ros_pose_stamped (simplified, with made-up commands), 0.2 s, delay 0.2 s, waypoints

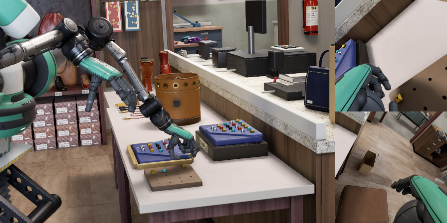R 409 -126 327, 0 0 -100, 100 0 0, 96, tips 15 -12 123, 21 106 124, 4 106 125, -13 107 122, -28 104 102. L 522 360 38, -1 0 -100, -95 -32 1, 12, tips 17 -28 107, 18 -66 108, 6 -43 74, -10 -40 66, -21 -39 59. Camera 790 -1491 590, -16 97 -20, 99 16 -6
right_pose: {position: {x: 0.4092, y: -0.1262, z: 0.3273}, orientation: {x: -0.707, y: -0.707, z: 0.000, w: 0.000}}
right_gripper: {position: 0.0960}
right_thumb: {thumb_x: 0.0149, thumb_y: -0.0120, thumb_z: 0.1231}
right_index: {index_x: 0.0211, index_y: 0.1056, index_z: 0.1242}
right_middle: {middle_x: 0.0039, middle_y: 0.1063, middle_z: 0.1253}
right_ring: {ring_x: -0.0125, ring_y: 0.1067, ring_z: 0.1216}
right_little: {little_x: -0.0282, little_y: 0.1044, little_z: 0.1022}
left_pose: {position: {x: 0.5221, y: 0.3598, z: 0.0383}, orientation: {x: 0.813, y: -0.583, z: -0.005, w: 0.005}}
left_gripper: {position: 0.0118}
left_thumb: {thumb_x: 0.0173, thumb_y: -0.0279, thumb_z: 0.1069}
left_index: {index_x: 0.0176, index_y: -0.0661, index_z: 0.1078}
left_middle: {middle_x: 0.0060, middle_y: -0.0434, middle_z: 0.0737}
left_ring: {ring_x: -0.0101, ring_y: -0.0398, ring_z: 0.0661}
left_little: {little_x: -0.0212, little_y: -0.0387, little_z: 0.0592}

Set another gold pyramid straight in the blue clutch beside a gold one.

right_pose: {position: {x: 0.4086, y: -0.1260, z: 0.3275}, orientation: {x: -0.707, y: -0.707, z: 0.000, w: 0.000}}
left_pose: {position: {x: 0.5230, y: 0.3553, z: 0.0274}, orientation: {x: 0.813, y: -0.582, z: -0.003, w: 0.005}}
left_gripper: {position: 0.0125}
left_thumb: {thumb_x: 0.0174, thumb_y: -0.0277, thumb_z: 0.1074}
left_index: {index_x: 0.0176, index_y: -0.0660, index_z: 0.1077}
left_middle: {middle_x: 0.0057, middle_y: -0.0436, middle_z: 0.0737}
left_ring: {ring_x: -0.0101, ring_y: -0.0399, ring_z: 0.0663}
left_little: {little_x: -0.0209, little_y: -0.0387, little_z: 0.0592}
